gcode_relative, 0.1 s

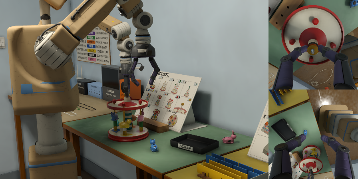R 370 -109 1111, 0 0 -100, -100 4 0, 37, tips 0 -27 145, 0 27 146. L 392 262 995, 0 0 -100, -35 -94 0, 22, tips 0 18 146, 0 -20 146. Base. Camera -38 -1503 1356, 25 95 -18, 96 -26 -3

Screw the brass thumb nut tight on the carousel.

T1 G91 G1 X0.0 Y0.0 Z0.0 A0.0 B0.0 C0.0 S37.7
T2 G91 G1 X-0.5 Y-0.6 Z0.2 A-0.1 B0.0 C-9.4 S6.6
